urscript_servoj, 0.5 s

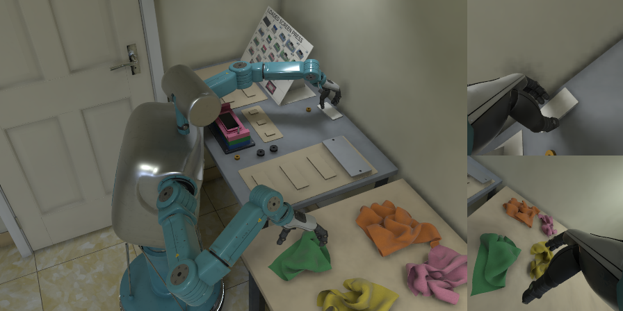R joints 140 84 -92 123 87 -86 39, 474 -370 194, 0 0 -100, 100 0 0, 96, tips 15 -12 123, 21 106 124, 4 106 125. L joints 103 47 -79 58 61 -67 39, 720 453 50, -1 0 -100, -90 -43 1, 44, tips 15 -17 124, 22 -76 125, 4 -76 125. Torso joints 156. Base. Camera 276 -1218 1318, 1 73 -68, 100 -4 -2
servoj([2.4424, 1.4633, -1.6026, 2.1405, 1.5187, -1.5014, 0.6779]) # right
rq_move(0) # right
set_thumb([0.015, -0.012, 0.123]) # right
set_index([0.021, 0.106, 0.124]) # right
set_middle([0.004, 0.106, 0.125]) # right
servoj([1.7897, 0.8266, -1.3847, 1.0150, 1.0708, -1.1640, 0.6889]) # left
rq_move(139) # left
set_thumb([0.015, -0.017, 0.124]) # left
set_index([0.022, -0.076, 0.125]) # left
set_middle([0.004, -0.076, 0.125]) # left
set_torso([0.156])
set_base([0.000, 0.000, 0.0000])

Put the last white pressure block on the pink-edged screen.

servoj([2.4421, 1.4637, -1.6028, 2.1395, 1.5194, -1.5006, 0.6770]) # right
servoj([1.7874, 0.7987, -1.3834, 0.9597, 1.0620, -1.1413, 0.6739]) # left
rq_move(140) # left
